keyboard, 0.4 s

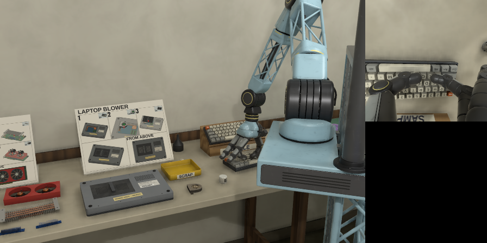R 282 707 1603, -7 99 -13, -88 -12 -45, 18, tips 0 -21 159, 30 125 157, 0 19 160, -30 123 159. Base. Camera 744, -1 31 95, 100 2 0

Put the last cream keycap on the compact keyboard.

> a64 r26 w15 i1 q4 z7 thumb 0 0 -3 middle 0 4 0
